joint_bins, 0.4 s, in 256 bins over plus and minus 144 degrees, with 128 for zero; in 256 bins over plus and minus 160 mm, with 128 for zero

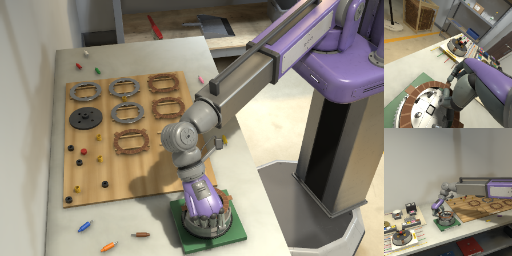R joints -23 84 197 38 -75 -68, 632 386 936, -14 2 -99, 6 100 1, 4, tips 17 26 105, 19 58 104, 7 32 71, -8 28 65, -17 31 57. Torso joints 705. Base. Camera 977 974 1847, -32 -67 -67, -90 43 0

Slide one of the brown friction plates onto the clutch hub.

128 126 130 128 129 127 0 128 128 128 128 129 129 128 129 127 128 128 128 128 128 128 128 128 128 128
